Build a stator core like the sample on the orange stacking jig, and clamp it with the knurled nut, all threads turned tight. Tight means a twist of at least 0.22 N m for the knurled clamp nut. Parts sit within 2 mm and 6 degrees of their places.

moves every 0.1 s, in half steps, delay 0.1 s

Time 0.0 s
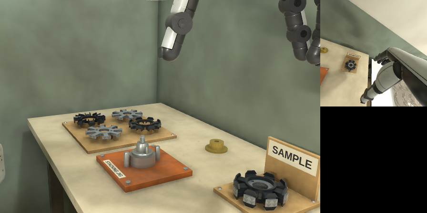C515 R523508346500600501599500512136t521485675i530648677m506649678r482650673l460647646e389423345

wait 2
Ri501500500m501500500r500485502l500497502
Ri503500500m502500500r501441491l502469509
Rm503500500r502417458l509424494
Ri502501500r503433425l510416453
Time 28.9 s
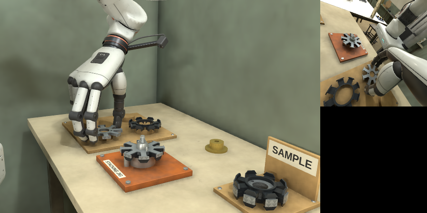C515 R468566441500600500451500413084t521513676i534619678m509619678r486557593l469556584e437446396

Rt500501500i500499500m500499500
Rt501505500i499499500m500498499r500500498l501500499
Rt501510500i499497500m500497499r500500496l501501496
Rt501512500i499495500m500495499r500500496
Rt500512500i500494500m500494500r500500496l501501496
R499496498i500493500r500501496l501501497
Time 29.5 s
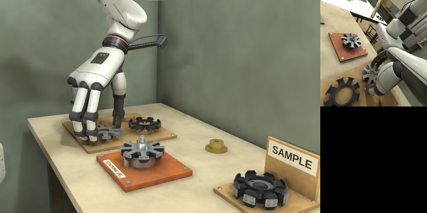C515 R468566441500600500451500413082t521515677i533618678m509618678r486557590l470557581e437446396

R499490498m500494499r500501496l501501497
R499476498r500501496l500501497
R500462497500502500500
R506452488500510500500r500501496l500501497
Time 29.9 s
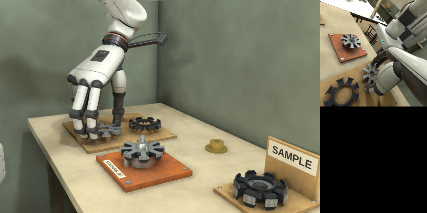C515 R468563441500600500451500413082t521514677i534617678m509617678r486558584l470558576e436445394

R513448478500518500500
R519456466500526500500r500501497l500501497
R527466455500534500500
R530476450500536500500r499502498
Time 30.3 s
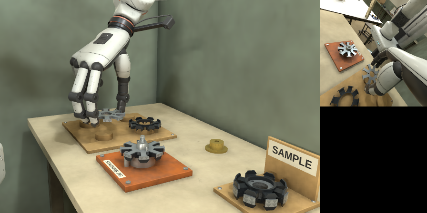C515 R471554436500600500440500420082t521514677i534617678m509617678r486559581l469559573e436441389

R533480448498536501500
R533484448498536501500
R533488448500534500500
R532490446500534500500
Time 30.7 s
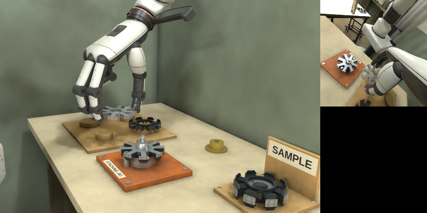C515 R479549424500600500418500442082t521514677i534617678m509617678r485561579l469560572e441437379

R534492445500536500500
R535496444499536498500
R532500446497534500500
R530504450500534500500
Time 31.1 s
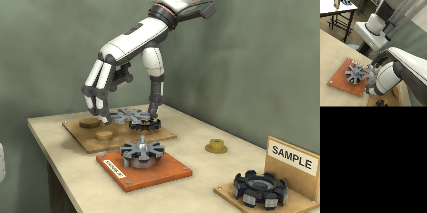C515 R487549412500600500406500467082t521514677i534617678m509617678r485561579l469560572e445436372

R528510454500532500500
R519518466500524500500
R508526481500516500500
R502524493499508498500
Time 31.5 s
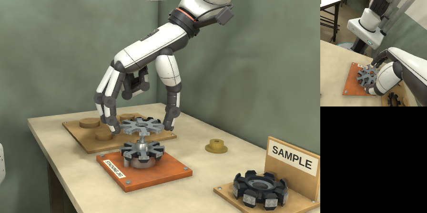C515 R492551404499600500401499487082t521514677i534617678m509617678r485561579l469560572e448436368

R500518497
R499510498
R499502498502500499500
hold
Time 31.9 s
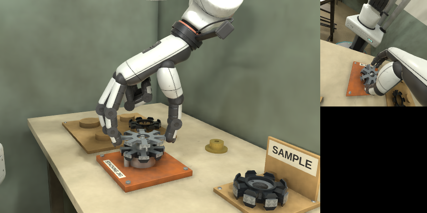C515 R493556404499600499400499490082t521514677i534617678m509617678r485561579l469560572e450438368

hold
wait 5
R496498498
hold
hold
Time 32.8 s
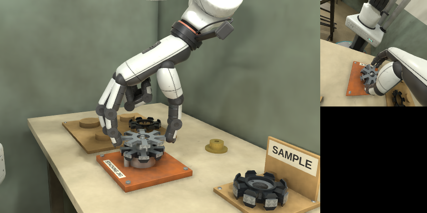C515 R493556404500600500400500490082t521514677i534617678m509617678r485561579l469560572e449438368

hold
R496498498
R496502498
R496510498
R496518498
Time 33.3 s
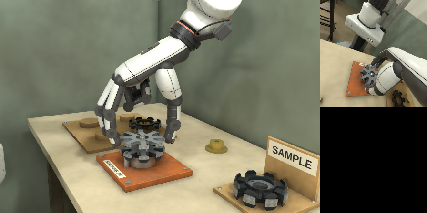C515 R493557404500600500400500490082t521514677i534617678m509617678r485561579l469560572e449438368

R496516498
R498510497
hold
R496500498
